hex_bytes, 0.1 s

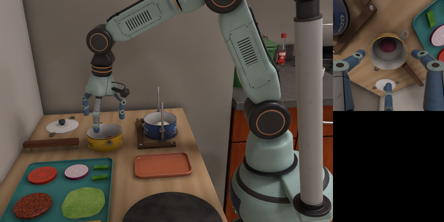R -208 417 891, -10 99 4, -88 -7 -47, 114, tips 0 -66 147, 56 33 147, -56 33 147. Base. Camera 510, 0 40 91, 100 1 0

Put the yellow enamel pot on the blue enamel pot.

8137FB81E83983C858266800800800800800800800800800800800800
